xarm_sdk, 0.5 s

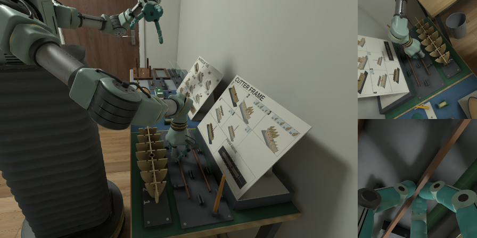R 490 -331 830, 2 0 -100, -99 16 -2, 2, tips 0 -11 147, 7 6 146, -5 6 146. L 478 29 1272, -23 -83 -50, -96 28 -3, 142, tips 0 82 147, 71 -41 147, -71 -41 147. Base. Camera 249 -878 1367, 34 79 -51, 93 -36 7
right.set_servo_cartesian([489.6, -330.8, 830.2, -179.0, 0.1, -99.0])
right.set_gripper_position(12)
right.move_thumb(0.0, -10.5, 146.8)
right.move_index(6.5, 5.7, 145.5)
right.move_middle(-5.5, 5.6, 146.0)
left.set_servo_cartesian([477.5, 28.5, 1272.3, -177.0, -59.7, -109.0])
left.set_gripper_position(850)
left.move_thumb(0.0, 82.0, 146.6)
left.move_index(71.1, -41.0, 146.5)
left.move_middle(-71.1, -41.0, 146.5)
base.move(0.0, 0.0, 0.0)

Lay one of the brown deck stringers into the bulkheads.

right.set_servo_cartesian([483.1, -329.2, 877.0, -179.0, 0.2, -99.0])
right.set_gripper_position(16)
right.move_thumb(0.0, 5.1, 138.0)
right.move_index(-9.3, -5.4, 133.7)
right.move_middle(10.8, -6.2, 133.1)
left.set_servo_cartesian([477.3, 28.5, 1272.4, -177.0, -59.7, -109.0])
